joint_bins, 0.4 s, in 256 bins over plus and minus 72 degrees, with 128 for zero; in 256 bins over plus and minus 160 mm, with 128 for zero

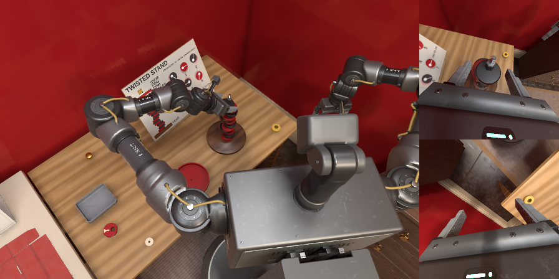R joints 99 44 -113 104 -72 2 150, 505 -329 187, 0 0 -100, 0 100 0, 110. L joints 93 41 -102 116 -33 -16 -78, 567 92 283, 43 -61 -67, -82 -58 0, 76. Torso joints 742. Base. Camera -145 237 1210, 51 -5 -86, -11 -99 -1

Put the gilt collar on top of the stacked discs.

128 128 128 128 128 128 128 255 129 130 128 130 127 129 129 176 128 128 128 128
